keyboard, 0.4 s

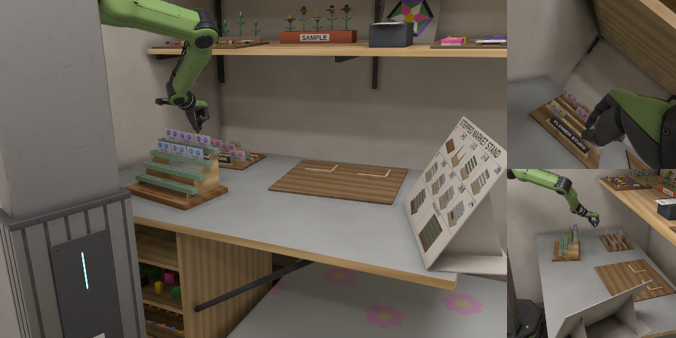R -210 393 1778, 15 96 25, 33 -29 90, 0, tips 20 37 125, 21 56 125, 6 34 78, -10 33 67. Base. Camera 559, -1 30 95, 100 3 0

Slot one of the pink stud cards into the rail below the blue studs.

> d93 r12 w35 i3 e5 j6
